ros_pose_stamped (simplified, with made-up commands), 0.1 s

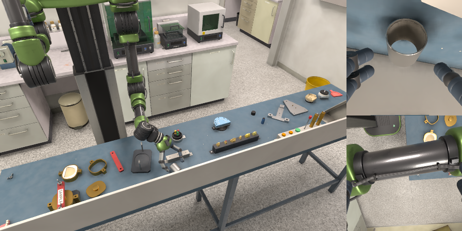R 277 -199 1552, 0 0 -100, 100 0 0, 126, tips 0 -75 146, 12 74 147, -12 74 147. L 640 268 920, 67 21 -71, -29 96 0, 74, tips 0 46 146, 12 -45 147, -12 -45 147. Base. Camera 1337 4 1853, -72 27 -64, 36 93 -1
right_pose: {position: {x: 0.2768, y: -0.1986, z: 1.5517}, orientation: {x: -0.707, y: -0.707, z: 0.001, w: 0.001}}
right_gripper: {position: 0.1261}
right_thumb: {thumb_x: 0.0000, thumb_y: -0.0748, thumb_z: 0.1456}
right_index: {index_x: 0.0115, index_y: 0.0736, index_z: 0.1467}
right_middle: {middle_x: -0.0115, middle_y: 0.0736, middle_z: 0.1467}
left_pose: {position: {x: 0.6400, y: 0.2677, z: 0.9205}, orientation: {x: -0.137, y: 0.915, z: 0.058, w: 0.376}}
left_gripper: {position: 0.0736}
left_thumb: {thumb_x: 0.0000, thumb_y: 0.0459, thumb_z: 0.1457}
left_index: {index_x: 0.0115, index_y: -0.0449, index_z: 0.1469}
left_middle: {middle_x: -0.0115, middle_y: -0.0448, middle_z: 0.1467}
base: {forward: 0.0000, left: 0.0000, turn_left: 0.000}

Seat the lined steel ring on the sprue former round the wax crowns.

right_pose: {position: {x: 0.2770, y: -0.1986, z: 1.5516}, orientation: {x: -0.707, y: -0.707, z: 0.001, w: 0.000}}
left_pose: {position: {x: 0.6400, y: 0.2676, z: 0.8946}, orientation: {x: -0.137, y: 0.915, z: 0.058, w: 0.375}}
left_gripper: {position: 0.0743}
left_thumb: {thumb_x: 0.0000, thumb_y: 0.0462, thumb_z: 0.1457}
left_index: {index_x: 0.0115, index_y: -0.0452, index_z: 0.1469}
left_middle: {middle_x: -0.0115, middle_y: -0.0452, middle_z: 0.1467}
